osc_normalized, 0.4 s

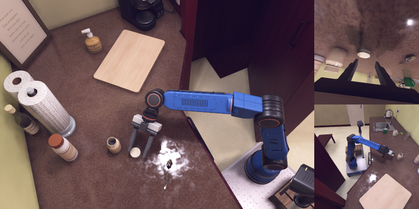R 658 612 977, -35 69 -63, -89 -46 -1, 66. Camera 244 720 2155, 42 -25 -87, -59 -81 -5

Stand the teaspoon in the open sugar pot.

[-0.565, -0.094, -0.013, -0.568, -0.364, 0.187, 0.47]
